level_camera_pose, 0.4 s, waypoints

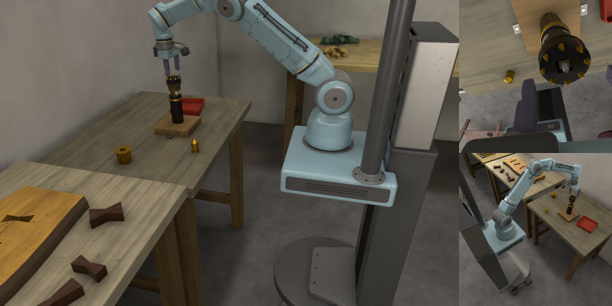R -242 386 1307, 1 100 -1, 33 1 94, 69. Base. Camera 1419, -1 49 87, 100 3 0
R440597577501600499533501594069 B500500500

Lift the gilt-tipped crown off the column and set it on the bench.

R440605578501600499533501594069
